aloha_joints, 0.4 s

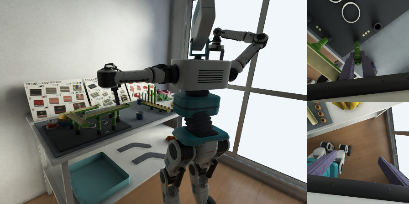R joints 6 133 26 107 -38 102 -149, 300 -322 1225, 0 0 -100, 0 -100 0, 128. L joints 101 102 -96 114 -80 93 98, 297 460 948, -2 -17 -98, 100 -9 0, 19. Torso joints 365. Base. Camera -771 600 1285, 90 -34 -28, -34 -94 3
[1.756, 1.787, -1.680, 1.996, -1.402, 1.629, 1.703, 0.15, 0.107, 2.318, 0.462, 1.872, -0.666, 1.773, -2.596, 1.00, 0.365, 0.000, 0.000, 0.000]

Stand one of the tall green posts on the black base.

[1.738, 1.790, -1.697, 1.998, -1.413, 1.597, 1.696, 0.01, 0.107, 2.318, 0.462, 1.872, -0.666, 1.773, -2.596, 1.00, 0.365, 0.000, 0.000, 0.000]
